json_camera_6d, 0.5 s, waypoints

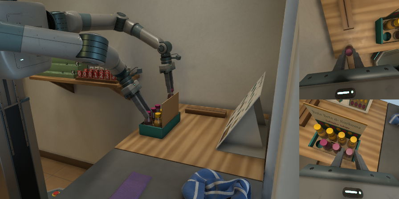R -10 66 1233, 54 83 12, -28 32 -91, 40. L 128 -58 1544, 16 96 25, -47 30 -83, 27. Base. Camera 561, -4 -95 -32
{"right": {"position": [-0.010, 0.066, 1.233], "rotation": [0.793, -0.459, -0.401, -0.276, 0.317, -0.908], "gripper": 0.040}, "left": {"position": [0.128, -0.058, 1.544], "rotation": [0.869, -0.012, -0.494, -0.469, 0.295, -0.832], "gripper": 0.027}, "base": [0.000, 0.000, 0.000]}

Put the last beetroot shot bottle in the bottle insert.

{"right": {"position": [-0.052, 0.047, 1.234], "rotation": [0.793, -0.459, -0.400, -0.276, 0.316, -0.908], "gripper": 0.040}, "left": {"position": [0.092, -0.080, 1.430], "rotation": [0.869, -0.013, -0.494, -0.469, 0.295, -0.832], "gripper": 0.025}, "base": [0.000, 0.000, 0.000]}
